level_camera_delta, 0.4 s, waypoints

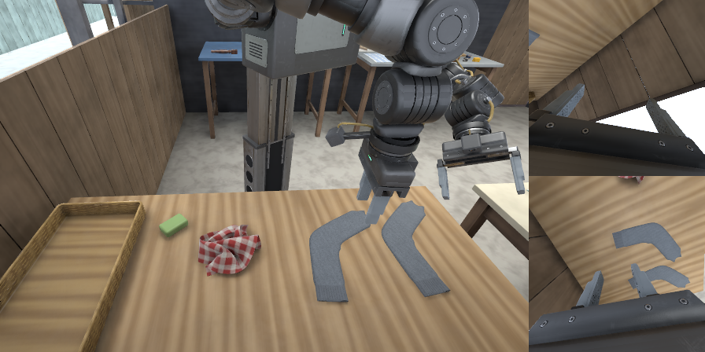R 201 336 354, 0 100 2, 4 -2 100, 50. L 461 347 418, -17 48 -86, 71 -55 -45, 110. Base. Camera 683, 2 61 79, 100 -3 0

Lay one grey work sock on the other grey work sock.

R500500500 L363469551501580466500 B500500500
